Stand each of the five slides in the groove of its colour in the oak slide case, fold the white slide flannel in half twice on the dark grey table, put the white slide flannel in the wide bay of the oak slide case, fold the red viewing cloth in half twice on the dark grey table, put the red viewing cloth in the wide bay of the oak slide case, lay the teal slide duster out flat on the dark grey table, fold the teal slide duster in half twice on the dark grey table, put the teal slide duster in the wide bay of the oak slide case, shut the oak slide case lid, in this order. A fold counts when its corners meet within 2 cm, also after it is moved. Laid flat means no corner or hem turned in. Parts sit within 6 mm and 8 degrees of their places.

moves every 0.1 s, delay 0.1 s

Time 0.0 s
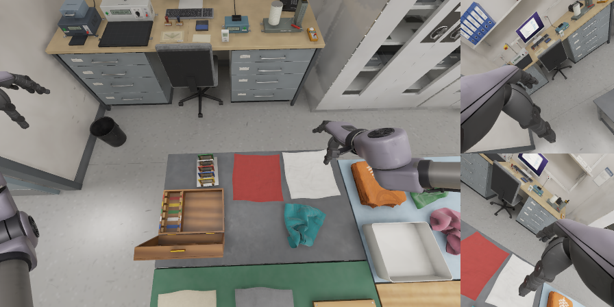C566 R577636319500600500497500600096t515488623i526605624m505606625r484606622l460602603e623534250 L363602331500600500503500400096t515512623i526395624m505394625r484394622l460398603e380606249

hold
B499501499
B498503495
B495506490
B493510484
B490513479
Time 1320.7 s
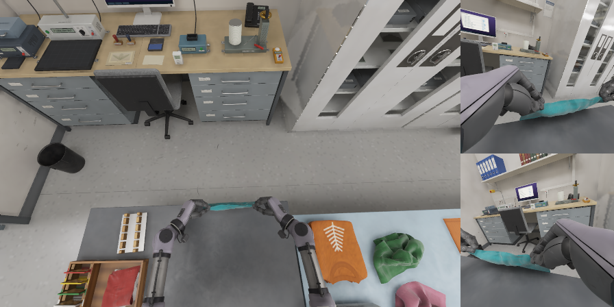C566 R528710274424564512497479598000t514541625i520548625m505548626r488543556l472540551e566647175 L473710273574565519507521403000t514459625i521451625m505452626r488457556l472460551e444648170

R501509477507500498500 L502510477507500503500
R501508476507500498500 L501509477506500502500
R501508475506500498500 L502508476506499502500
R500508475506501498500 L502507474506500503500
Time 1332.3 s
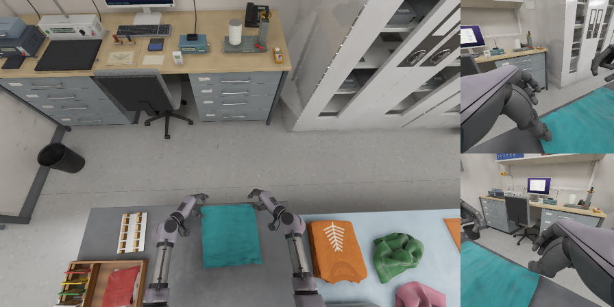C566 R524718283440580508480476595022t515528624i522566626m505565626r489540566l473538560e556651184 L468718279557581514490524404062t509508623i523420626m505443626r489460566l473462560e445650177

Rt497483501i500504500m500495500
Rt498490501i500505500m500495499
Rt499491500i501505500m500496499
Rt499491500i501506500
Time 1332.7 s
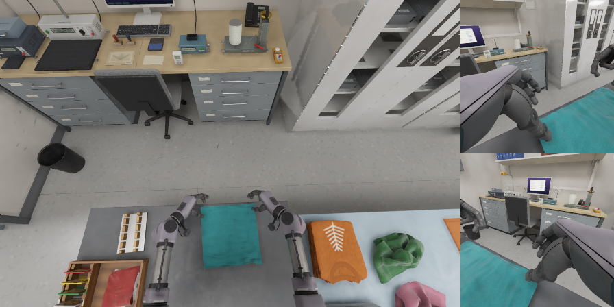C566 R524718283440580508480476595042t512509626i523572626m505559626r489540566l473538560e556651184 L468718279557581514490524404062t509509623i523420626m505443626r489460566l473462560e445650177

Rt499491500i501506500
Rt499491499i501506500
Rt498490498
Rt499493498
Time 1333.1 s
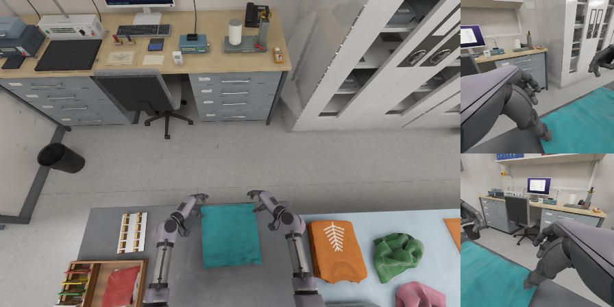C566 R524718283440580508480476595056t510497625i523579626m505557625r489540566l473538560e556651184 L468718279557581514490524404062t509509623i523420626m505443626r489460566l473462560e445650177

hold
hold
R499502501 L500503502
R498505502 L501505504
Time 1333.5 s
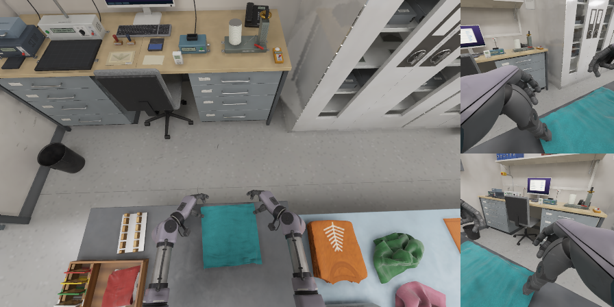C566 R524718283440580508480476595063t509491623i524580626m505557625r489540566l473538560e556651184 L468718279557581514490524404062t509509623i523420626m505443626r489460566l473462560e445650177

R497507504 L502507506
R497507504 L502507506
R497506504 L502507506
R498506503 L502506505
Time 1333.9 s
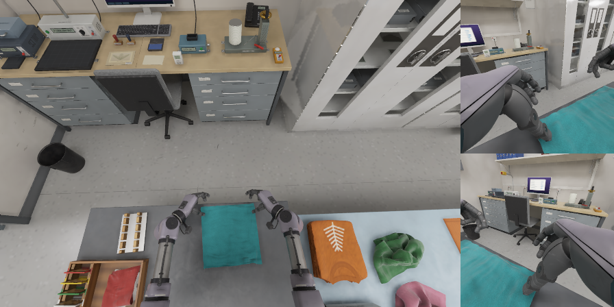C566 R523721284440580508480476595063t509491623i524580626m505557625r489540566l473538560e555651187 L468721282557581514490524404062t509509623i523420626m505443626r489460566l473462560e445651180

R499507502 L501507503
R500508502 L500507502
R500506502 L499507501
R500505501 L500505501
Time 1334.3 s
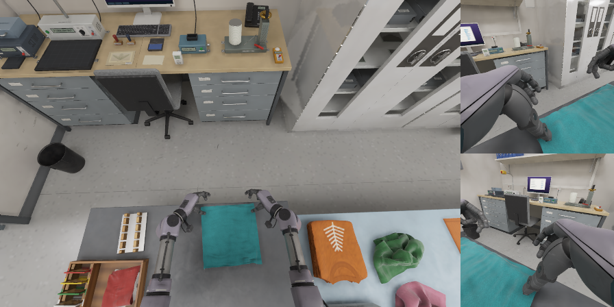C566 R523724285440580508480476595063t509491623i524580626m505557625r489540566l473538560e555652189 L469724283557581514490524404062t509509623i523420626m505443626r489460566l473462560e445651183

R500504499 L500504500
R500503499
L500502499t500499501
Lt500497501
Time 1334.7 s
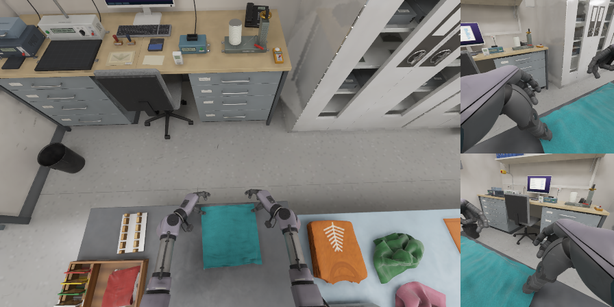C566 R523725286440580508480476595063t510491623i524580626m505557625r489540566l473538560e555652190 L469725283557581514490524403062t510509623i523420626m505443626r489460566l473462560e445652184

R500502499t499501500
Rt499502501 Lt499499500
Rt499503501 Lt499500500
hold
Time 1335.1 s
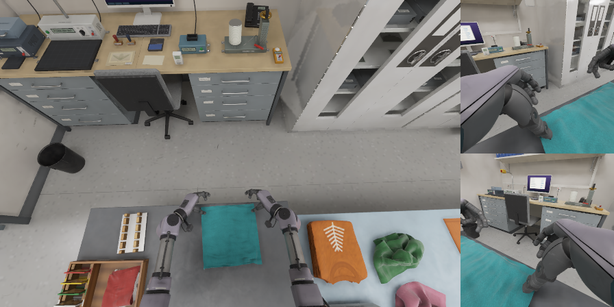C566 R523725286441580507480476595062t511492624i524580626m505557625r489540566l473538560e556652190 L469725283557581514490524403061t511508624i523420626m505443626r489460566l473462560e445652184

Rt499501500 L501501500t499499500
R499501500t498500500 Lt499500500
R499501501t498499499 L501501501
R499501503t498499499 L500501504t499497501
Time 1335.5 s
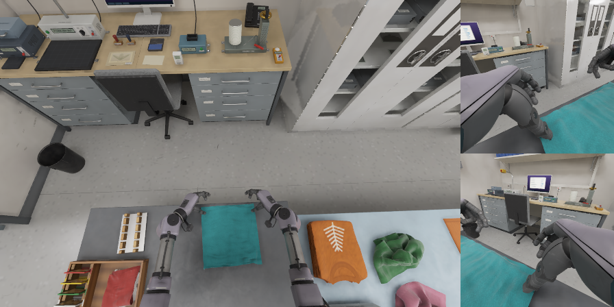C566 R523725286441580507480476595063t511491624i524580626m505557625r489540566l473538560e555652190 L469725283557581514490524403062t511508624i523420626m505443626r489460566l473462560e445652185

R500501504t498499499 L500501505t499498500
R501501506t498500500 L499501507
R500501507t498507502 L499501508t498498500
R500500508t499514504 L499500508
